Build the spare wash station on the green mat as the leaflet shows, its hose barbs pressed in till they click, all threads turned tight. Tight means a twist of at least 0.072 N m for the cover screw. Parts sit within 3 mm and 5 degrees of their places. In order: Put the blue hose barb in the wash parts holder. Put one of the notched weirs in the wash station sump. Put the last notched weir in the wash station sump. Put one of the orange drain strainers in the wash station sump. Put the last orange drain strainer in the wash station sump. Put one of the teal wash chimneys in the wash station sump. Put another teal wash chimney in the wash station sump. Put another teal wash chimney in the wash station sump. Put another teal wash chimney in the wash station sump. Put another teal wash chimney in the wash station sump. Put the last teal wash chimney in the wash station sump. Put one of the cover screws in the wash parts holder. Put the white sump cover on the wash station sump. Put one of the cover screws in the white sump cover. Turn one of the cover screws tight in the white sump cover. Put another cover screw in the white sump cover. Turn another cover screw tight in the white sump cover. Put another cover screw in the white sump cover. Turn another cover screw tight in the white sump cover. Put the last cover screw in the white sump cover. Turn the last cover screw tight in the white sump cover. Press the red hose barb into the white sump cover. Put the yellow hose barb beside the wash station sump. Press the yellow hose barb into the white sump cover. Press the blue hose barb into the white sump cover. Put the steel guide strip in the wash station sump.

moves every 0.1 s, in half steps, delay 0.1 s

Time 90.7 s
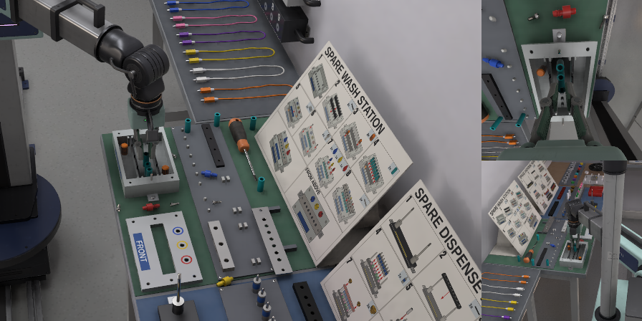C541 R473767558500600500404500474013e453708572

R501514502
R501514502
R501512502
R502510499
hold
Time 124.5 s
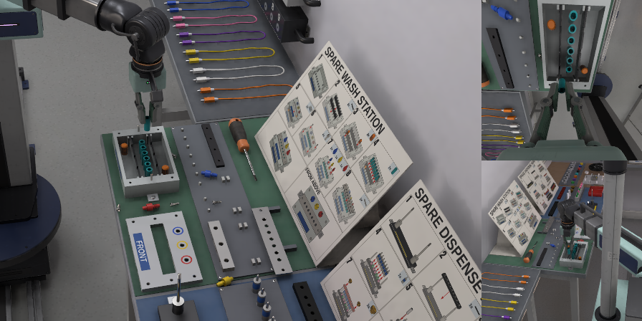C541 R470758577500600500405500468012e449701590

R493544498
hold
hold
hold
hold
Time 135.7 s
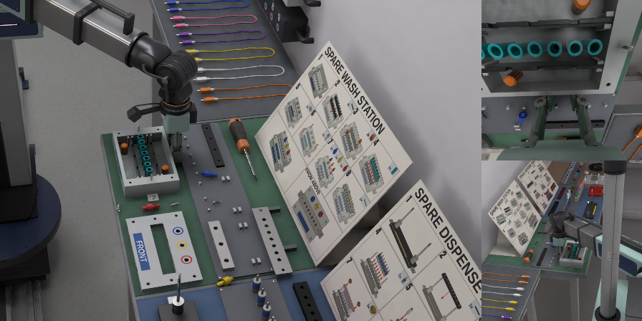C541 R488779573500600500473500596020e466719585

hold
hold
hold
hold
hold
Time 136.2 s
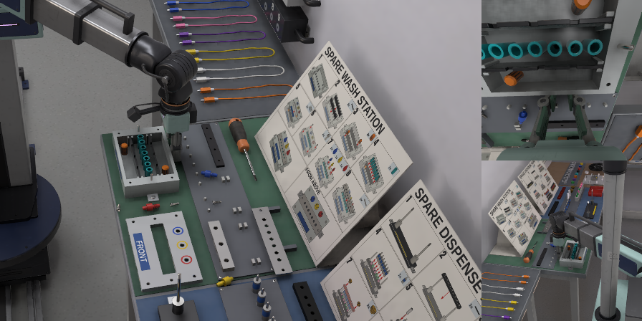C541 R488779573500600500473500596019e466718585

hold
R500492500
R500480500
R500458500
R503442497500496500500
R513444487500488500500
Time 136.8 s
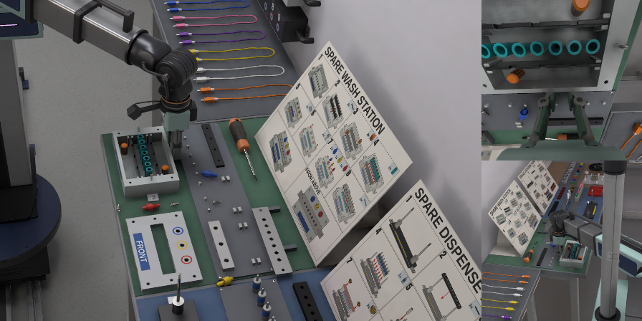C541 R488776573500600500473500596019e466716585

R527454473500478500500
R548472454500462500500
R565482437500448500500
R581488422500436500500
R588490414500428500500
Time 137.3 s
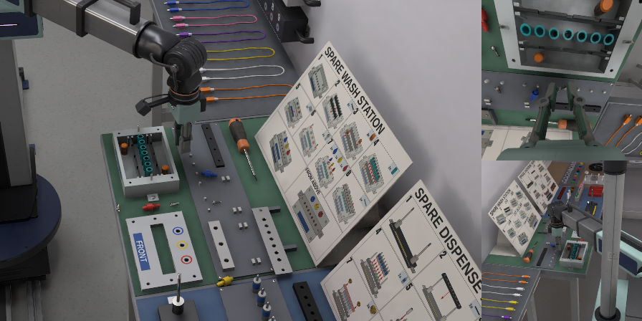C541 R494768567500600500456500590019e472709579

R588492414500428500500
R583498421500432500500
R570514434499442498500
R557532447499454498500
R537548463499470498500
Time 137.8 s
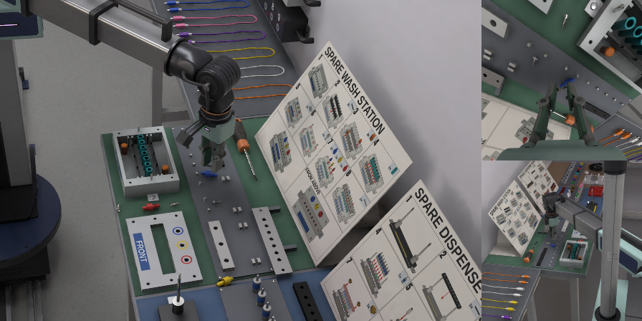C541 R511767551500600501420500560019e489708564

R519554479500484500500
R508542491500492500500
hold
hold
hold
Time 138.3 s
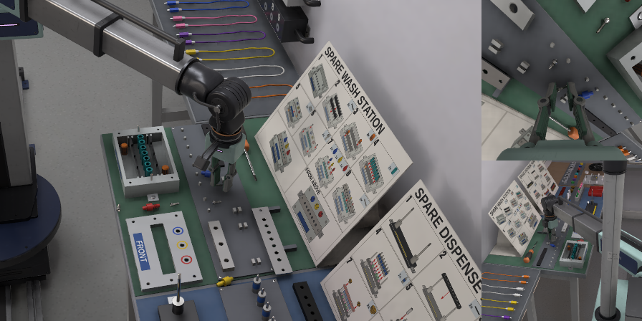C541 R516775546500600500412500548019e494716559

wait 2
R500504500
R498510501
R498514501
R500514500
hold
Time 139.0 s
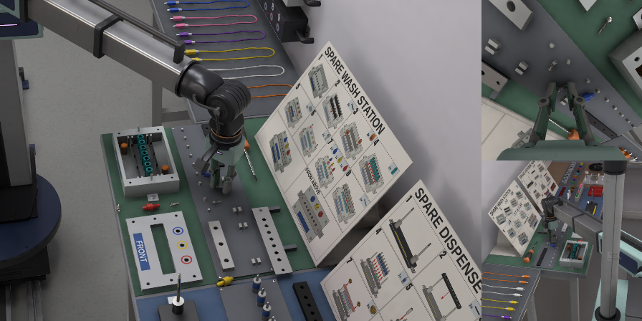C541 R516777547500600500412500548019e494717559

hold
hold
hold
R500500500498500501510
hold
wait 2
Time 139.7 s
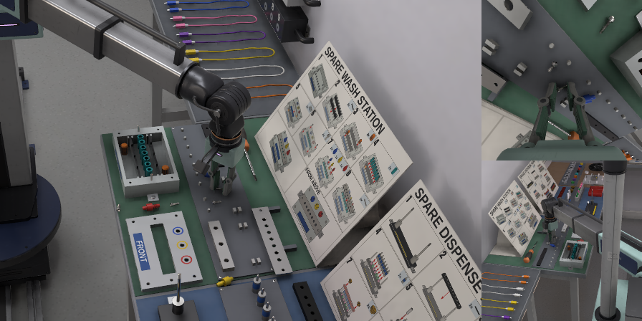C541 R516778547500600500412500548023e494718559

R501494502
R501482502
R500466500
R498452501
R493448495500498500500
